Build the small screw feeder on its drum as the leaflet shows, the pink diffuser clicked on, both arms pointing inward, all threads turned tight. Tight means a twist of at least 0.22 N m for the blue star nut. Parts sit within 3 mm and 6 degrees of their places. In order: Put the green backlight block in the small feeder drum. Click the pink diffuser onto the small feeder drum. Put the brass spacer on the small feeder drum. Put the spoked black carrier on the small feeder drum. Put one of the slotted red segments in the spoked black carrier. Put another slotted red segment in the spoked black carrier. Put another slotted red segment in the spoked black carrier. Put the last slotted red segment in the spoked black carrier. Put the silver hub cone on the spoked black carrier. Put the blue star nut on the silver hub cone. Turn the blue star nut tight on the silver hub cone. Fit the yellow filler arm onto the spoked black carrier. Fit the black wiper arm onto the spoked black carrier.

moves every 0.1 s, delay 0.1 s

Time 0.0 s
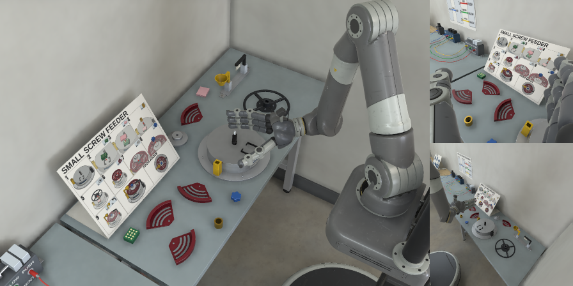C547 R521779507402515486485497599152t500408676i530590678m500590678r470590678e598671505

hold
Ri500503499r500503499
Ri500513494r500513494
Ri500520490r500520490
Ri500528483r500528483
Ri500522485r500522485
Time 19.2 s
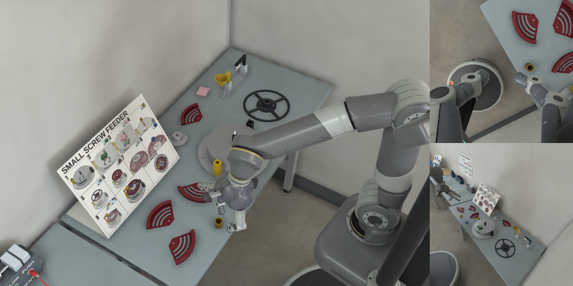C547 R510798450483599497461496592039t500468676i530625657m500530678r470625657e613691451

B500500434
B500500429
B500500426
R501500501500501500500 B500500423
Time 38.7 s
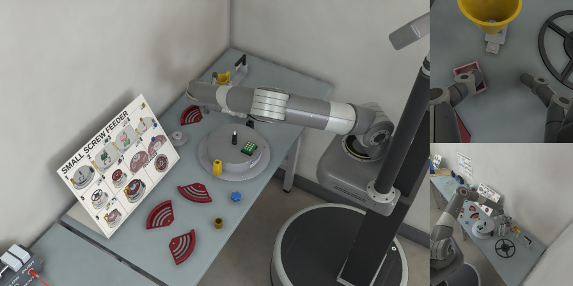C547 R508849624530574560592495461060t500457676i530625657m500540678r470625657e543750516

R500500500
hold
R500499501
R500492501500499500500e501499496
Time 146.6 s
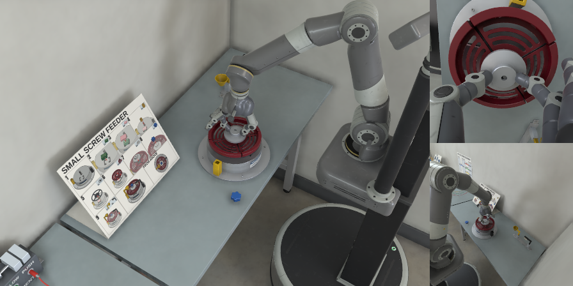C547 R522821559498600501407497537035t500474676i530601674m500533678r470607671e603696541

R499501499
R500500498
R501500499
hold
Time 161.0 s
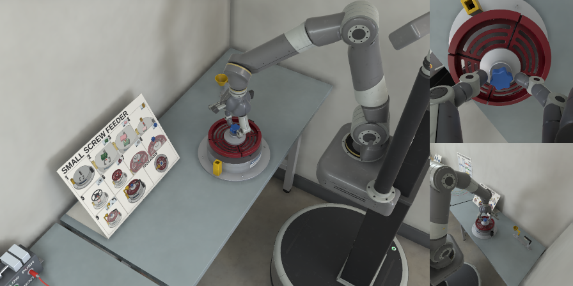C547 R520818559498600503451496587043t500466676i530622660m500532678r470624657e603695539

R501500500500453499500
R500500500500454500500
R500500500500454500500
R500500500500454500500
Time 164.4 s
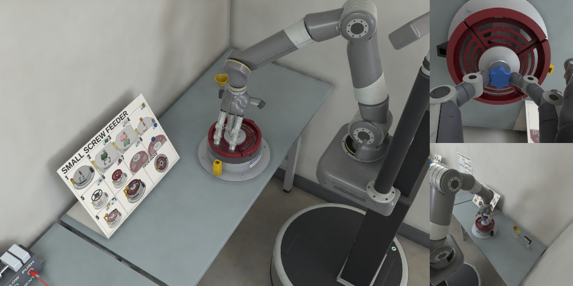C547 R520818559498600497452496413028t500471675i530603673m500522677r470597675e603696545

R501500500500546500500
R501500500500547500500i500498501
R501500499500547500500
R501500499500547500500
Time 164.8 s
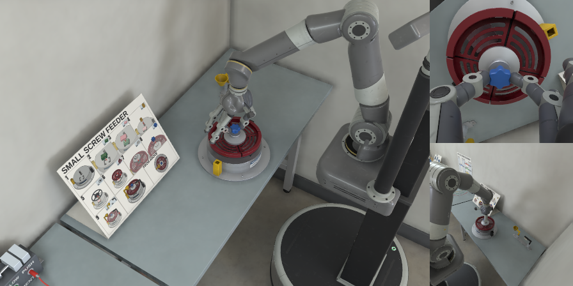C547 R520818559496600499406496467028t500471675i530602674m500522678r470595676e604695543

R501500499499547500500
R501500499499546500500
R501500499500546500500i500498501
R501500498500547500500
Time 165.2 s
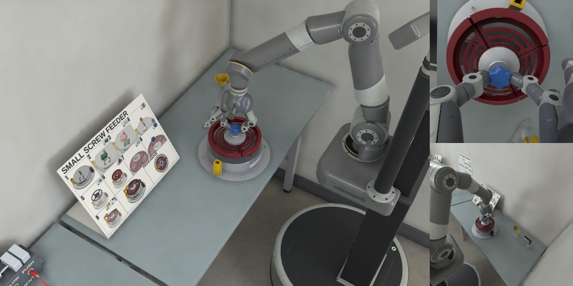C547 R520818560496600501405496530028t500471675i530601674m500522678r470595676e603695541

R501500498500547500500
R500500498500546500500
R500500498499547500500
R500500498499547500500
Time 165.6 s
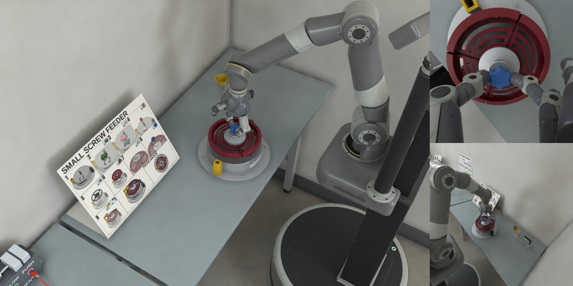C547 R520818560498600504457496590028t500471675i530599675m500523678r470595676e603695539

R500500498500548500500
R500500498500549500500
R499500498500549500500
R499500498500549500500
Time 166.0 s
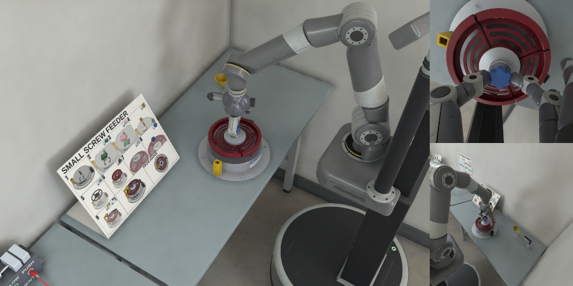C547 R521818560501600504531496595028t500471675i530599675m500523678r470595676e601696538

R499500498499551500500
R499500499499551500500
R499500499500551500500
R499500499500552500500
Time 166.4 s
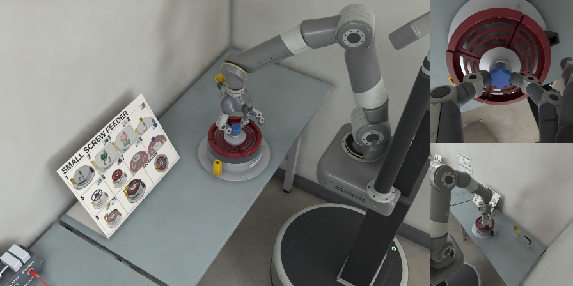C547 R521818559503600501589496545028t500471675i530599675m500523678r470595676e599696536

R499500499500550500500
R499500499500533500500
R499500500500512500500
hold
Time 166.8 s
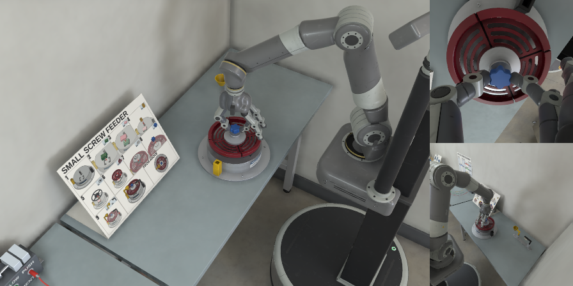C547 R521818559504600499597496478028t500471675i530599675m500523678r470595676e598697535

hold
Rt500506498m500488496
Rt500501500m500498500
Rt500499500m500501500
Rt500497500m500502500
Rt500496500m500503500
Rt500494500i500505497m500507500r500505497
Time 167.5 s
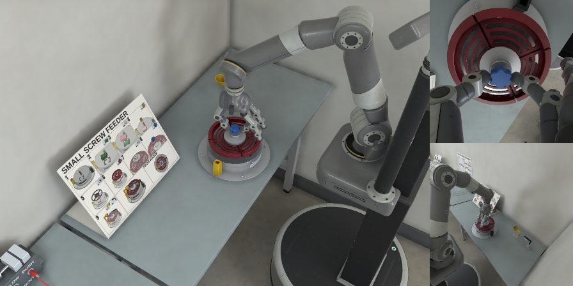C547 R520818559504600499597496476032t500470675i530599675m500525678r470595676e598697535

Rt500497500i500514491m500508499r500516492
Ri500516490m500505500r500517491
Ri500516489r500520487
Ri500513490r500514490
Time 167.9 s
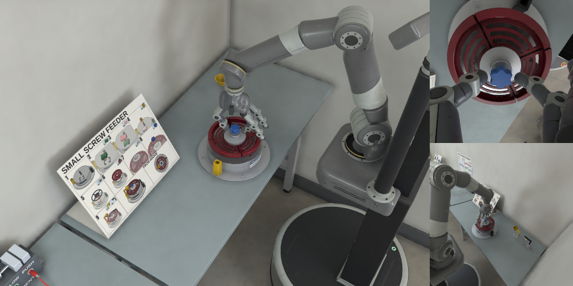C547 R520819559504600499597496477044t500466675i530610668m500532678r470608670e598697535

Ri500509492r500511491
Rt500500501i500506495r500506495
Rr500503497
Rr500502498
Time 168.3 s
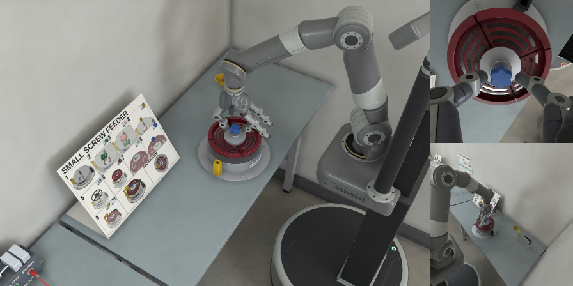C547 R520819559504600499597496477044t500466675i530623658m500533678r470623659e598697535

R500500500500492500500
R500500500500471500500
R500500500500454501500
R500500501500449501500
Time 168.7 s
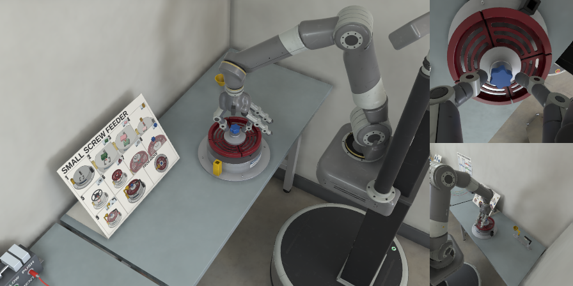C547 R520819559504600500600496497044t500465676i530625657m500533678r470624657e598697535

R500499500500449500500
R500500500500449500500
R500500500500449500500
R501500500500450500500
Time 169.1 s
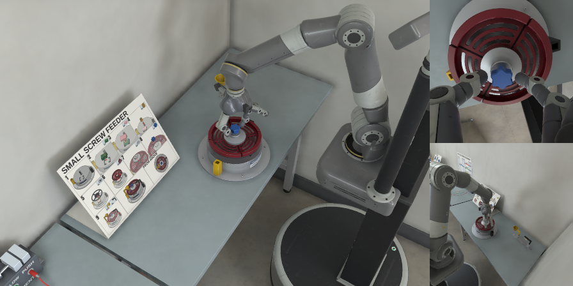C547 R520819559502600502571497570044t500465676i530624657m500533678r470624657e600696537

R501500500500451500500
R500500500500452500500
R499499500500452500500
R500499500500452500500
